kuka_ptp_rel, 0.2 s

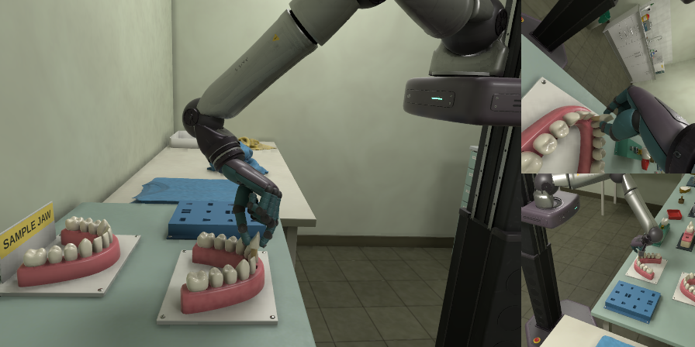R joints -34 85 -43 71 -105 -92 -27, 493 181 91, 8 43 -90, -98 18 0, 4, tips 15 33 124, 16 60 126, 7 44 64, -10 43 57, -22 41 51. Torso joints 918. Base. Camera 529 755 352, -7 -97 -24, -100 6 4

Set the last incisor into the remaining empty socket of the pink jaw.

PTP_REL {A1 -0.03, A2 0.44, A3 0.02, A4 -0.34, A5 0.30, A6 0.11, A7 0.07}
GRIP(0.0)
